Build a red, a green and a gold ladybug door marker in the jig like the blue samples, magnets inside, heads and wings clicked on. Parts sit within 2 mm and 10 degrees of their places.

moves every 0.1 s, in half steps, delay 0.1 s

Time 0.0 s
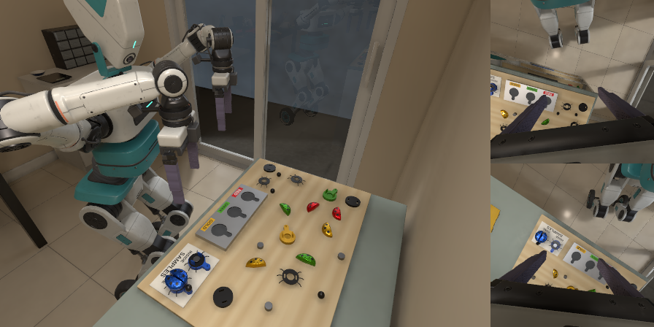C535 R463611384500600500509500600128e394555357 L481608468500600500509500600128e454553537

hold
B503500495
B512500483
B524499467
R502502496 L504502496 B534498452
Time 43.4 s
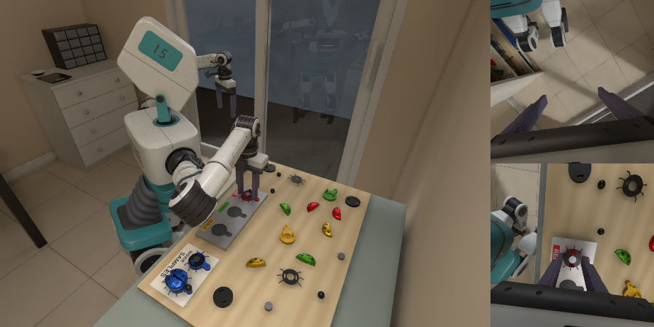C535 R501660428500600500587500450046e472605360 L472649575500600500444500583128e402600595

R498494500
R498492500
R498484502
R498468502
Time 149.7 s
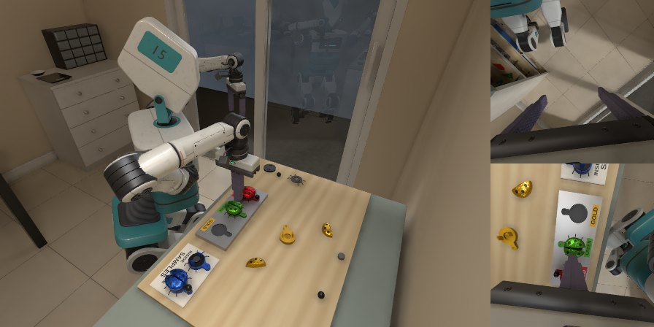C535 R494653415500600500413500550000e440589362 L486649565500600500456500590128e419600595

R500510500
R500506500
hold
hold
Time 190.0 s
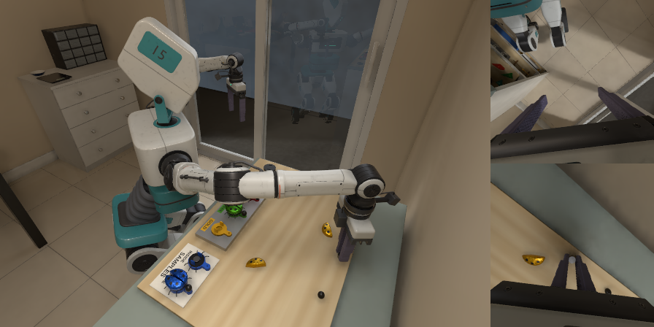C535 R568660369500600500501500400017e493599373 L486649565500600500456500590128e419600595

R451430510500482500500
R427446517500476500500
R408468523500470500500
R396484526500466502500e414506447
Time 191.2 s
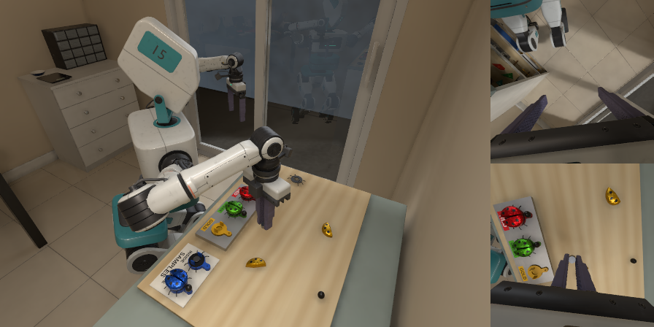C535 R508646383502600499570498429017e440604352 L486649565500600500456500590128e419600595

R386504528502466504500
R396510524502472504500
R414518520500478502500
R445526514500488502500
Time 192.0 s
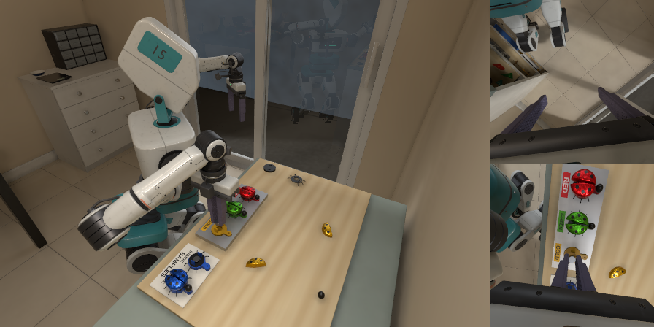C535 R480654390500600500587500451017e422616352 L486649565500600500456500590128e419600595

hold
hold
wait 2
R500502502
R500504502
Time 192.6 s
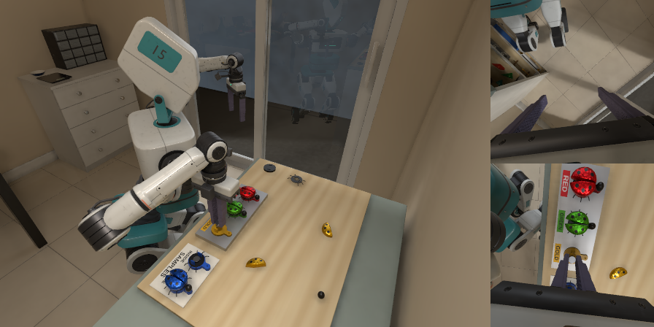C535 R480654390500600500587500451017e422616352 L486649565500600500456500590128e419600595

R500510500
R500516500
R500518500
R500518500
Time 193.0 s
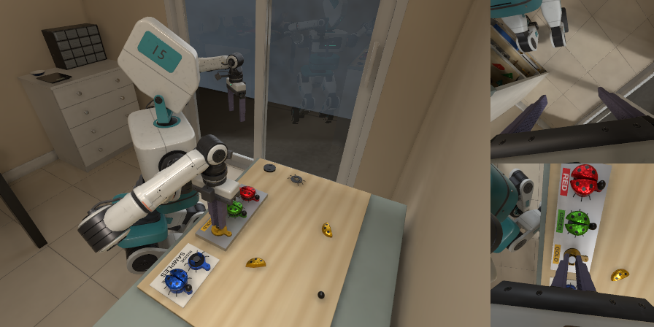C535 R480657390500600500587500451017e422618352 L486649565500600500456500590128e419600595

R500516500
R500512500
hold
R500502500
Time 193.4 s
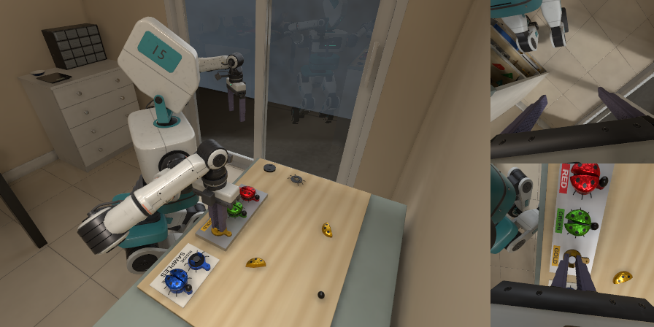C535 R480660390500600500587500451017e421619352 L486649565500600500456500590128e419600595

hold
hold
R500502500500500500510
hold
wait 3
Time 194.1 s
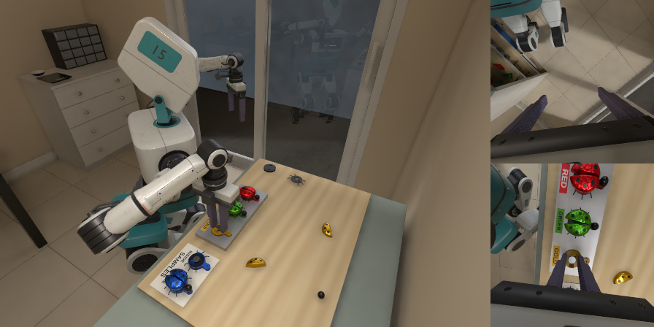C535 R480660390500600500587500451027e421619352 L486649565500600500456500590128e419600595

hold
R500498500
R500496500
R500490500
R500486500
R500474500
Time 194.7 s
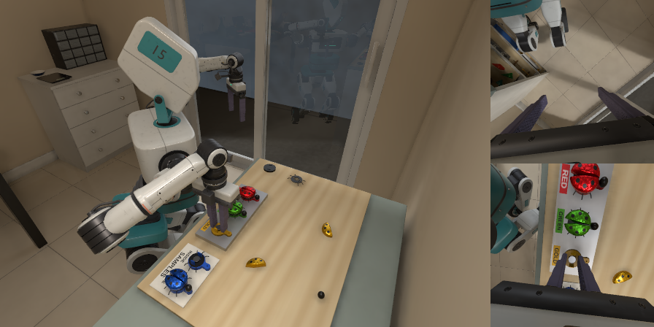C535 R480658390500600500587500451027e421618352 L486649565500600500456500590128e419600595

R500460500
R513454513500496500500
R537458537500488500500
R562468559500476500536e596444499
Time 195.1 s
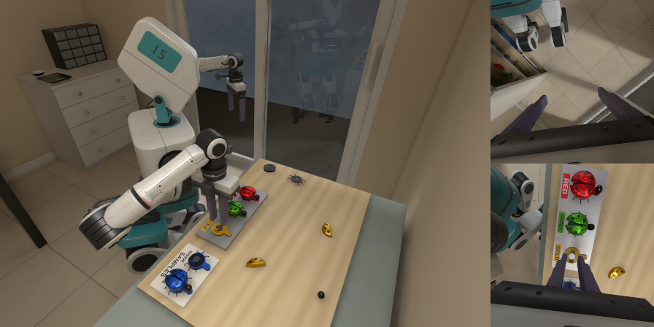C535 R482650392500600500588500453027e429611351 L485649565500600500456500590128e419600595

R577482572500468500500e618446505
R581494576500464500500e627458512
R581500576502460500500e617460523
R581502576502456500500e587442543
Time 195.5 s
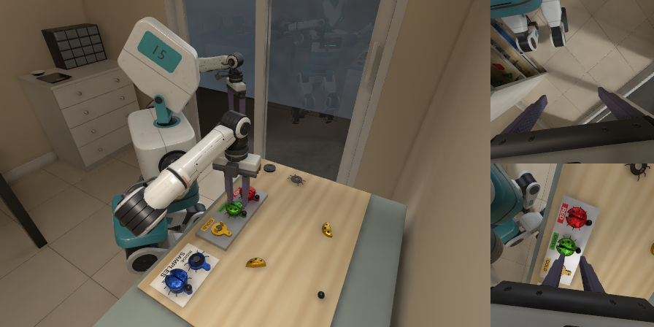C535 R498646408500600499597500476059e455600355 L486649565500600500456500590128e419600595

R582500578502454498500e574434556
R584498579502452498500e576442562
R585500577502452498500e579456564
R582502578502452498500e581470566
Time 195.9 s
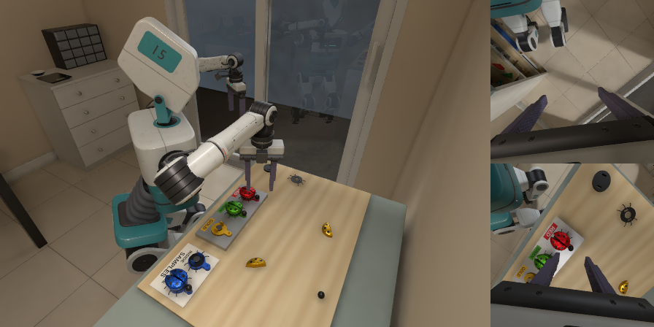C535 R516646424499600499599501510063e472587368 L486649565500600500456500590128e419600595

R584500579502452496500
R584502579502454496500
R586504581500458498500e574490582
R581512576500462498500e579512574
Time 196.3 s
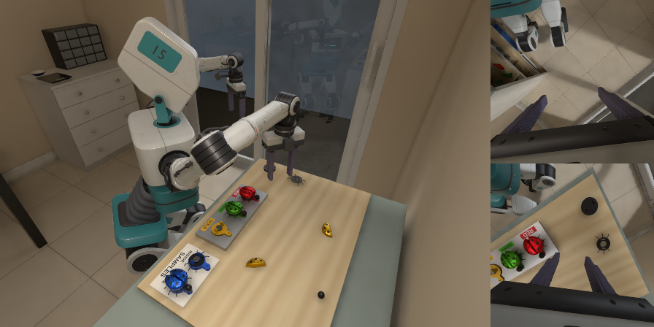C535 R533647441499600500590501543063e489583386 L486649565500600500456500590128e419600595

R569520565500470498500e566522559
R553526548502478498500e551524542
R534528529502486496500e535524521
R519526513500492496500
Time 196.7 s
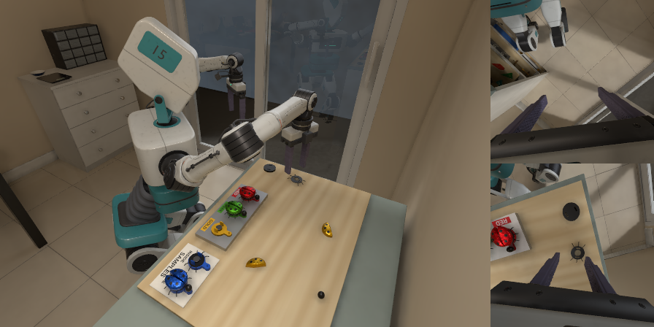C535 R547651454499600500580501560063e501588396 L486649565500600500456500590128e419600595

R508520505500496498500
R502512502
hold
hold
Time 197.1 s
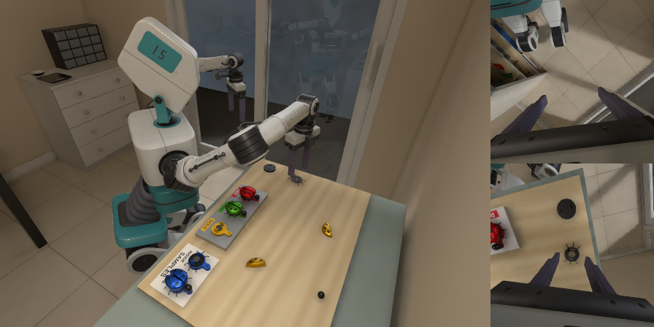C535 R548655455500600500578500562063e502589396 L486649565500600500456500590128e419600595

hold
R500518498
R498536498
R498542498
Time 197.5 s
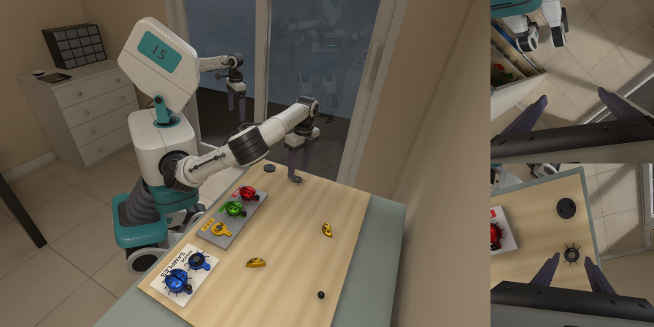C535 R548659455500600500578500562063e503590395 L486649565500600500456500590128e419600595

R500534500500500500460
R500520500500500500460
R500508500500500500460
R500502500
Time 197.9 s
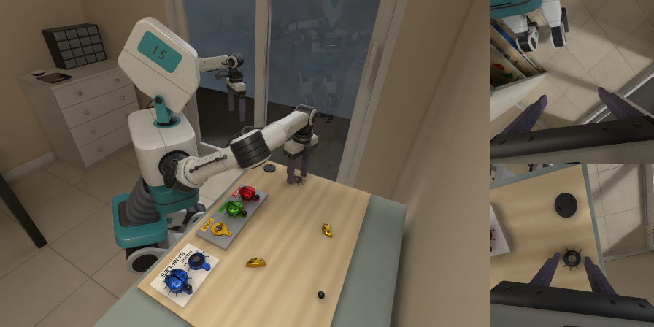C535 R548664455500600500578500562063e503591395 L486649565500600500456500590128e419600595

hold
hold
R500500500
R500500500500500500460
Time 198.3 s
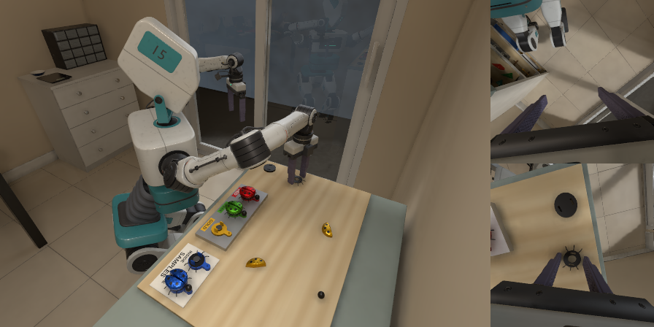C535 R548664455500600500578500562043e503591395 L486649565500600500456500590128e419600595

R500500500500500500490
R500500500500500500490
R500500500500500500490
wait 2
R500476500
R496452498500502500500
R481432483500510500500
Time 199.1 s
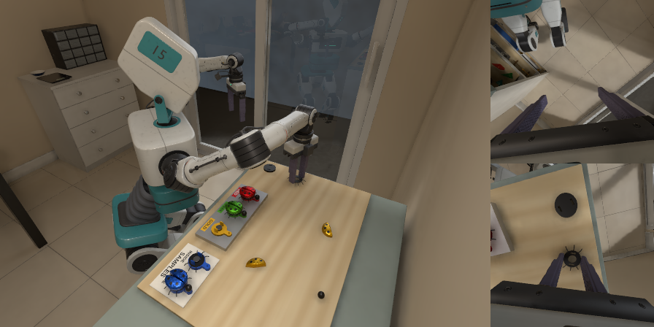C535 R548660455500600500578500562043e502590395 L486649565500600500456500590128e419600595

R461430463500520500500
R438444441500530500500
R421468424500538502500e446512416
R414486417500542502500e447530408
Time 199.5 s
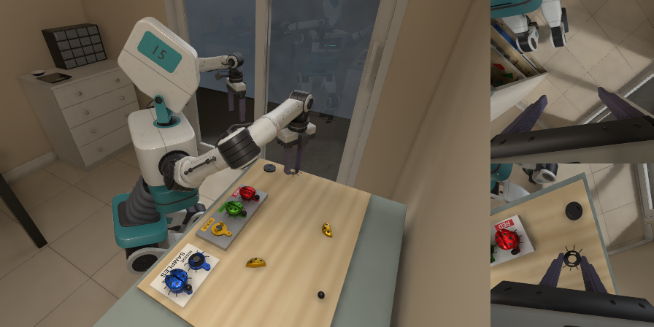C535 R538647445501600501588499547043e492588382 L486649565500600500456500590128e419600595

R412496415498544502500e447544410
R412500415498548502500
R416502419498548504500
R433502435498540504500
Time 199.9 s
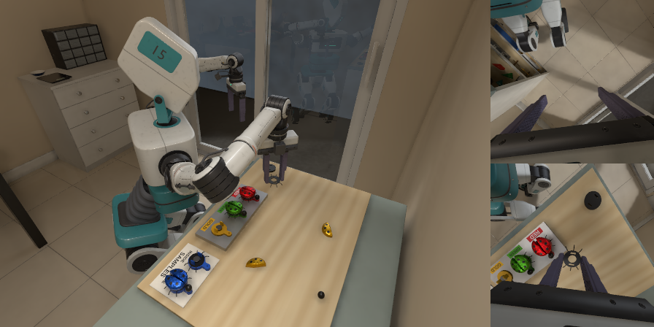C535 R519646427501600501599498515043e480601362 L486649565500600500456500590128e419600595

R450502450498530502500
R455502457498526502500
R457500459498524502500e482542475
R459500461498522502500e460516477
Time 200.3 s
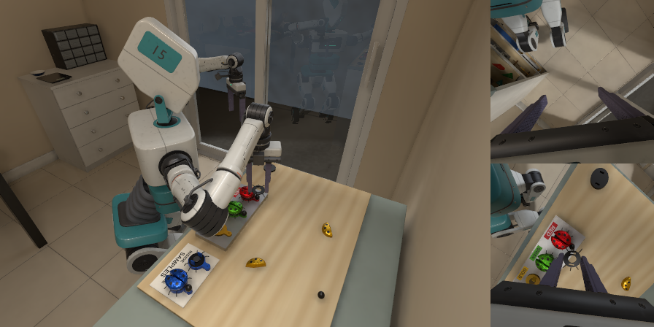C535 R508646416501600501600499492043e477613355 L486649565500600500456500590128e419600595

R461500463498520502500e445502478
R463500463500520502500e435498479
R463500463500520500500e427496481
R451500454500524500500e397488484
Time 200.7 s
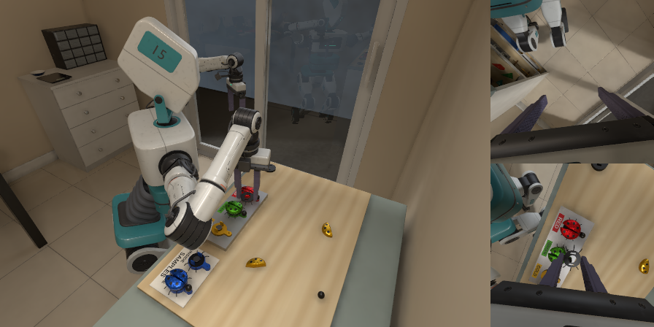C535 R499647408500600500597500477043e463614350 L486649565500600500456500590128e419600595

R431502435498530500500e338476494
R421508426500532500500e319488509
R429518433500528500500e357522511
R450526450500518502500e411534509
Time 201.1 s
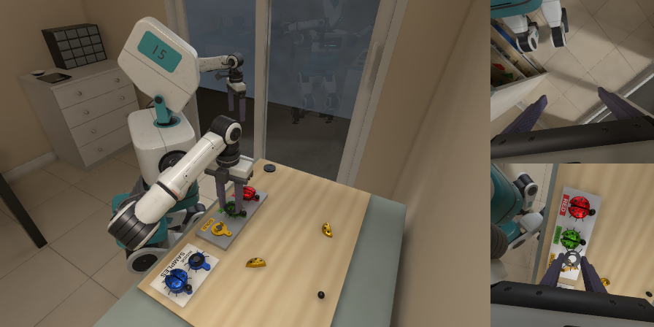C535 R484648395501600501590500456043e429614351 L485649565500600500456500590128e419600595

R476532474498508502500e458526505
R493530491e486516501
R500518498
R500508500500502500500
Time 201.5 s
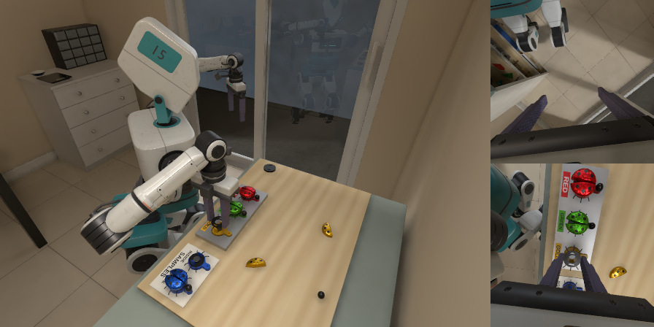C535 R480654390500600500587500451043e423619351 L486649565500600500456500590128e419600595

R500504500
hold
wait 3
R500502500
R500504502
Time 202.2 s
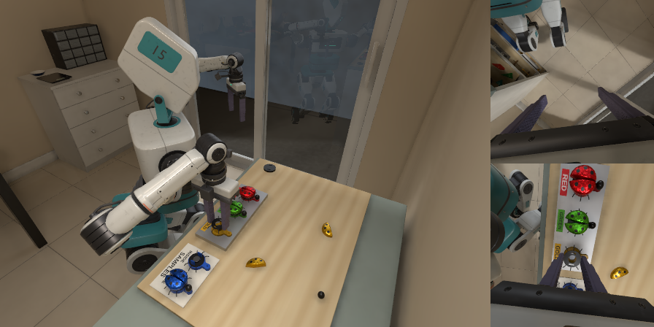C535 R480655390500600500587500450043e423619351 L486649565500600500456500590128e419600595

R500508502
R500514500
R500516498
R500516500
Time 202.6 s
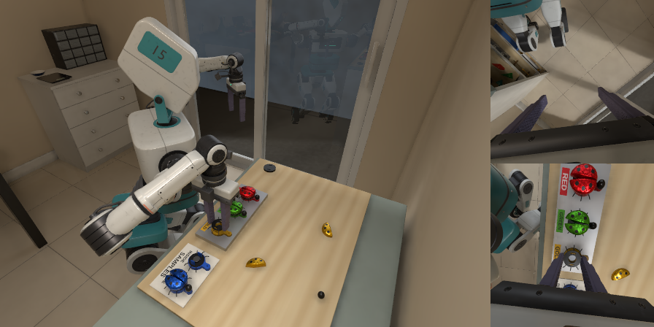C535 R480658390500600500587500450043e422620351 L486649565500600500456500590128e419600595

R500514500
R500510500
hold
R500502500
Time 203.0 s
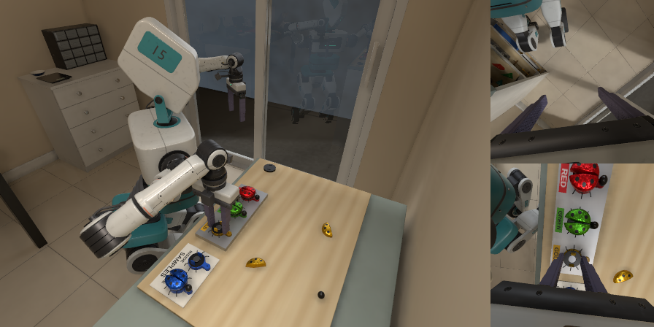C535 R479660390500600500587500450043e422621351 L486649565500600500456500590128e419600595

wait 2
R500500500500500500510
R500500500500500500503
R500498500
R500496500
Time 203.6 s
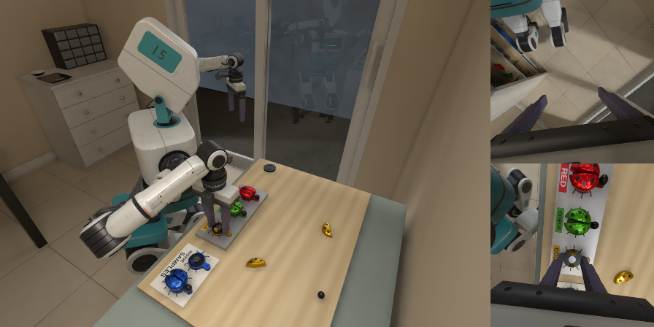C535 R479660390500600500587500450046e422621351 L486649565500600500456500590128e419600595

R500494500
R500490500
R498484502
R498470502
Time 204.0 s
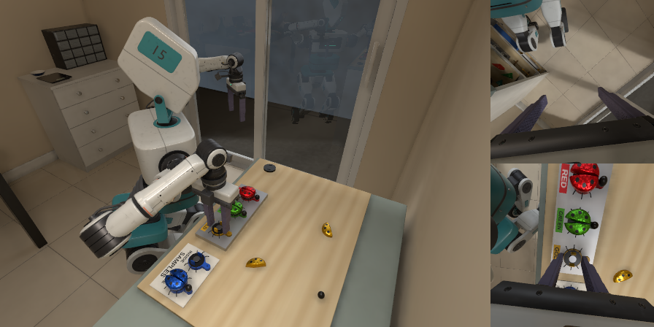C535 R479658390500600500587500450046e422620351 L486649565500600500456500590128e419600595

R502456506
R516452529500508500500
R532458559500518500523
R544474584500526500500
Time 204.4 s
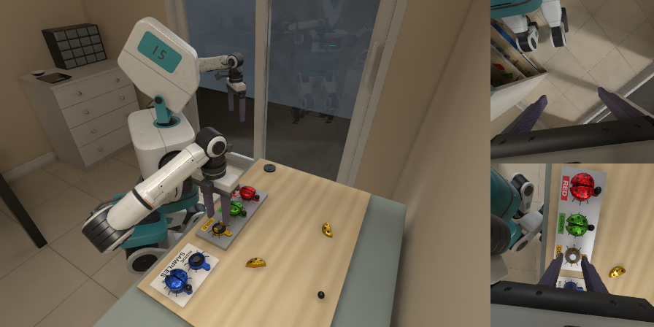C535 R482649395500600500584500447046e430610352 L486649565500600500456500590128e419600595

R551488598500532500500e565396537
R555496602502536500500e579406542
R555498602502540498500e593426543
R555500602502544498500e599442547
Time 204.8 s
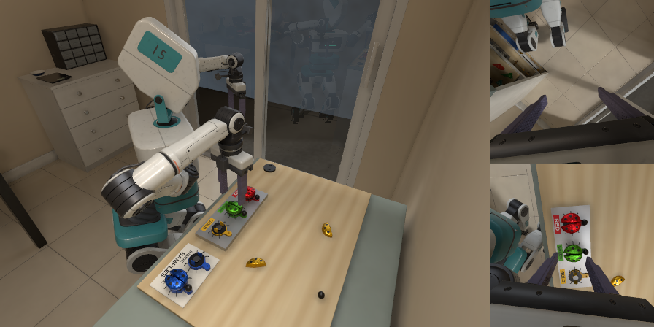C535 R492646415500600499569499428069e447589361 L486649565500600500456500590128e419600595

R555500602502546498500e596448557
R555500602504546498500e591454565
R555502600504546498500e587460571
R555502602502544498500e589474575
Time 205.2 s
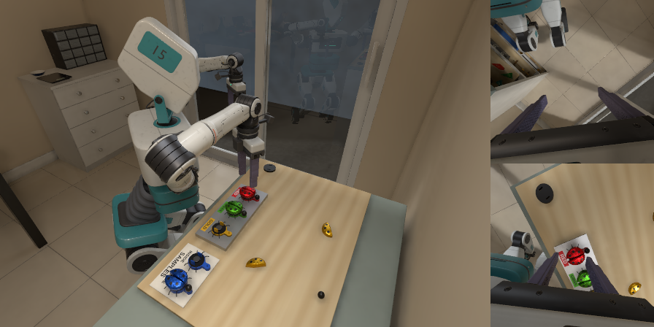C535 R504646437500600499541499409069e468578376 L486649565500600500456500590128e419600595

R555502602502544498500e591488577
R555504602502542498500e591498577
R555508600502536498500e586508579
R550516588502530498500e573516572
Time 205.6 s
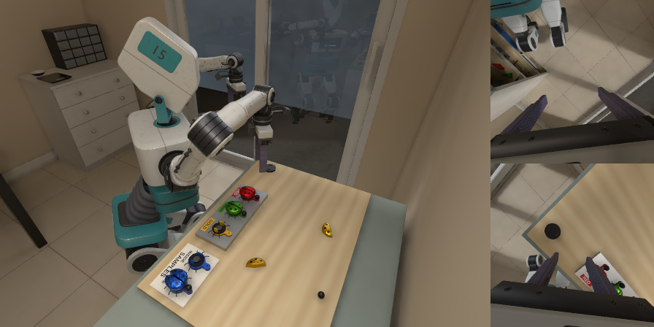C535 R515647460500600499511499401069e488577394 L486649565500600500456500590128e419600595

R541524571502524498500e560522557
R526528548502516498500e545524535
R516530527502508498500e533524516
R507522511502504498500e522520502
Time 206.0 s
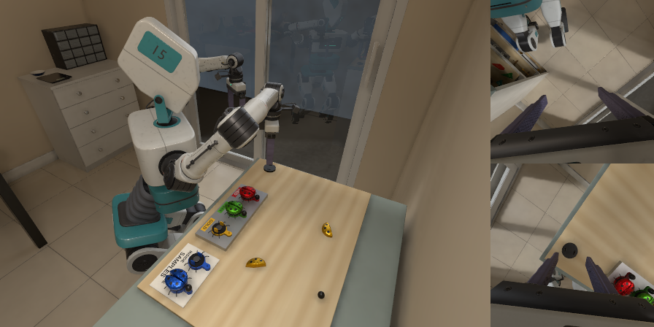C535 R523652473499600500495500400069e498582403 L486649565500600500456500590128e419600595

R502514502e514514495
Re508508497
hold
hold
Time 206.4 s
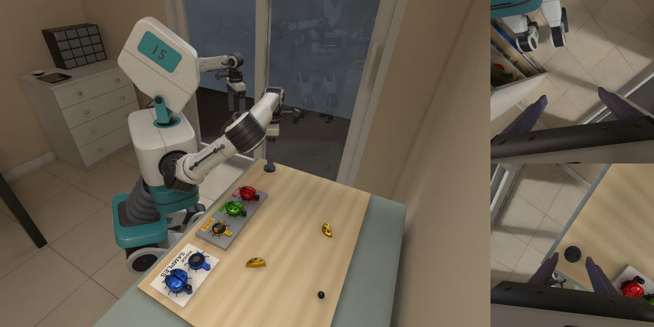C535 R523655474500600500494500400069e500584402 L486649565500600500456500590128e419600595

hold
R500520498e512514497
R502540498500498500500e525530494
R502544498e527536494
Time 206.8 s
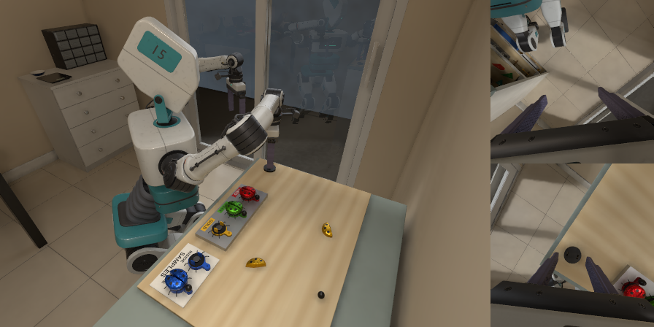C535 R523659474500600500495500400069e503587401 L486649565500600500456500590128e419600595

R500536500500500500460e525532494
R498522500500500500460e514520497
R500510500500500500460
hold
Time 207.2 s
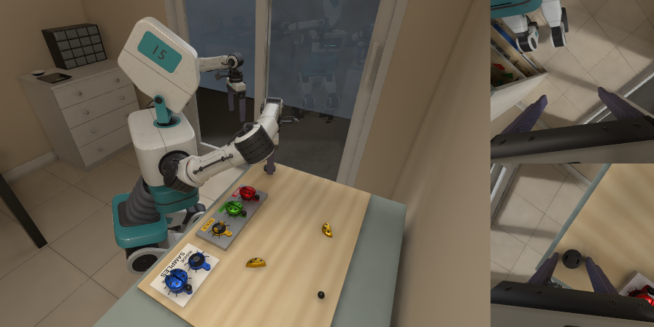C535 R523664474500600500495500400056e506591401 L486649565500600500456500590128e419600595

R500500500500500500460
R500500500500500500490
R500500500500500500490
R500500500500500500490
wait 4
R500476500500498500500
R498450496500494500500
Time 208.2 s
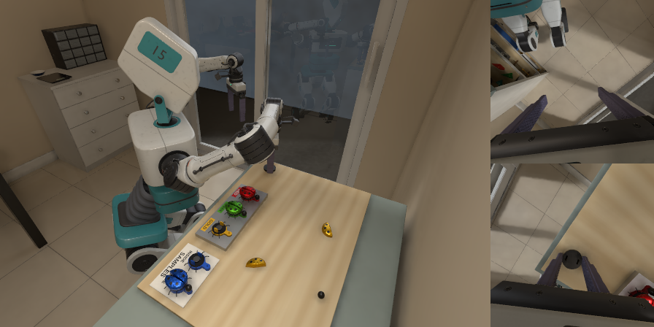C535 R523663474500600500495500400048e505591401 L486649565500600500456500590128e419600595

R489434481500478500500
R481432462500458500500e485498465
R468446441500442500500e486514445
R461466427498434500500e483526433
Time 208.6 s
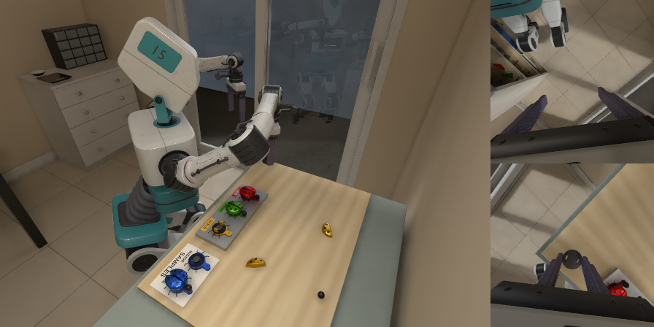C535 R519649466501600501524501403048e502590393 L486649565500600500456500590128e419600595

R460482421498430500500e483534431
R461492425498428502500e485540435
R461498427498426502500e484542441
R463500429498426502500e482546445
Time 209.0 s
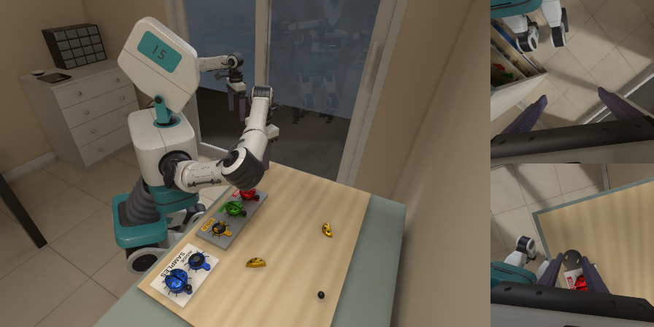C535 R511646449501600501571500429048e498599378 L486649565500600500456500590128e419600595

R465500431498426502500e482546448
R465502433498426502500e481548452
R465500435498426500500e481548456
R467500437498428500500
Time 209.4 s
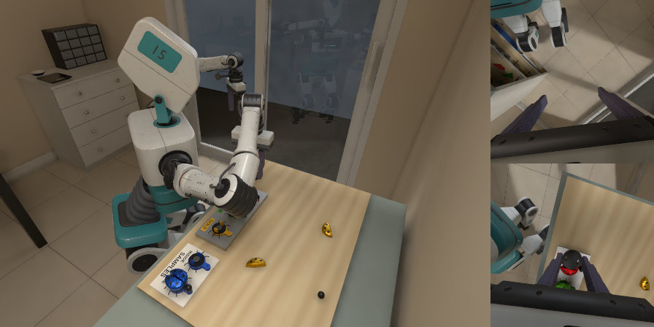C535 R503646435501600501598499478048e493610367 L486649565500600500456500590128e419600595

R474500450498440502500e474528468
R479502462498456502500e468510474
R482500469498464502500e462500473
R482500469500464500500e458500475
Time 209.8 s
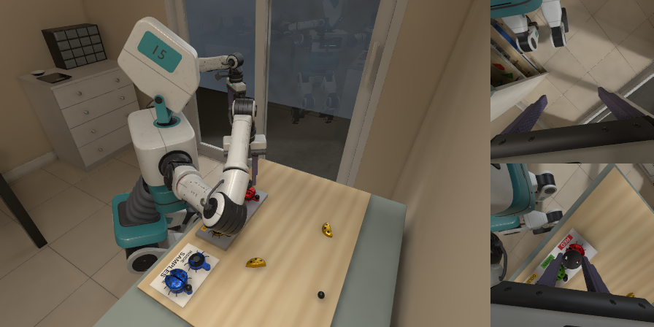C535 R498646425500600500599500515048e486614360 L486649565500600500456500590128e419600595

R482500469500464500500e456500475
R484500469500466500500e454498476
R484498469498468500500e451496478
R484498469498468500500e451496480
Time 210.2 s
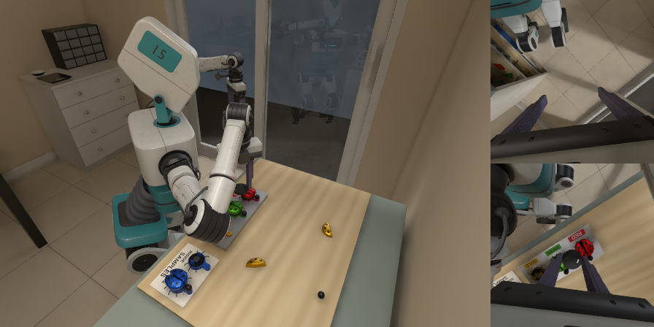C535 R494647419500600500591500541048e477615355 L486649565500600500456500590128e419600595

R483500465498466500500e440496477
R479500458500460500500e427496479
R477500454500456500500e417498480
R474500448498452500500e403498481
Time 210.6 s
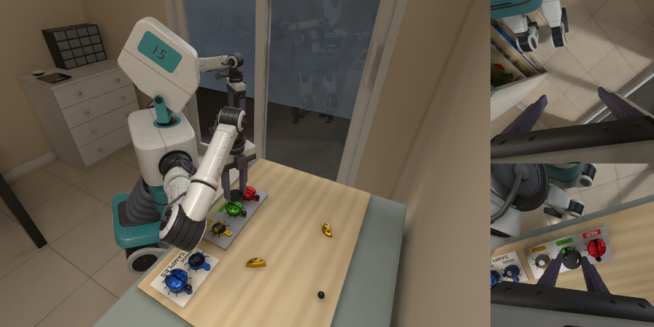C535 R490646410500600501576500565048e462615350 L486649565500600500456500590128e419600595

R465502433498444500500e373496488
R458506423498438500500e356504497
R459512425498444500500e367514506
R469520437498458500500e393512516
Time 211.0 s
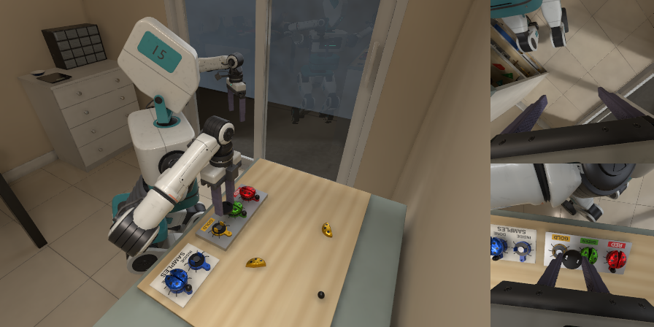C535 R482648395501600501542499591048e434616349 L486649565500600500456500590128e419600595

R483528463498476502500e431504515
R493530487498490500500e469504510
R500522498498496500500
R500512498
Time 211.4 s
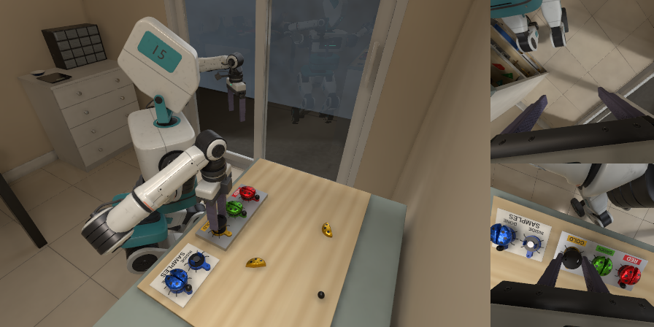C535 R479654390500600500532500595048e424618351 L486649565500600500456500590128e419600595

hold
hold
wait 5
R500502500
R500504500
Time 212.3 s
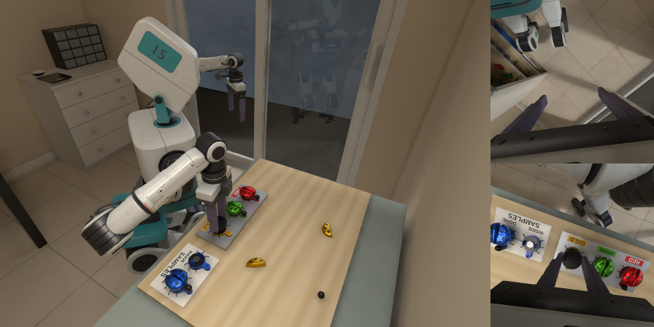C535 R479654390500600500532500595048e424619351 L486649565500600500456500590128e419600595

R500508500
R500514500
R500516500
R500516500
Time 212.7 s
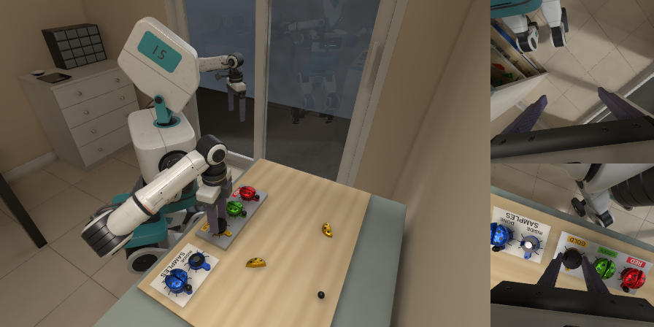C535 R480657390500600500531500595048e423620351 L486649565500600500456500590128e419600595

R500512500
R500510500
hold
R500502500
